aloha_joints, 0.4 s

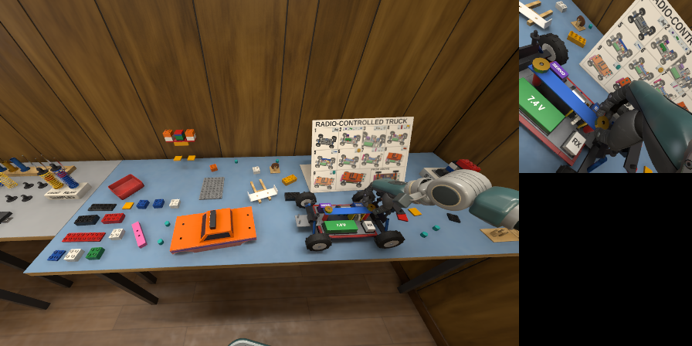R joints 112 72 -123 107 88 -38 8, 545 -269 934, 3 2 -100, 89 46 3, 16, tips 14 29 125, 24 58 125, 7 61 125, -10 43 56, -22 42 51. Torso joints 665. Base. Camera 134 14 1392, 72 16 -67, 21 -98 0
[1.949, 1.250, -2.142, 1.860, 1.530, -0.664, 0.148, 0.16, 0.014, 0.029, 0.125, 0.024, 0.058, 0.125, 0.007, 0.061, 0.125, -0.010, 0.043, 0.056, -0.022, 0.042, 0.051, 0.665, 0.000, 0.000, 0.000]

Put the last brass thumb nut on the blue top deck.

[1.683, 1.231, -1.831, 2.014, 0.933, -1.023, 1.087, 0.00, 0.017, 0.046, 0.120, 0.022, 0.048, 0.122, 0.006, 0.051, 0.121, -0.011, 0.043, 0.055, -0.022, 0.042, 0.051, 0.666, 0.000, 0.000, 0.000]
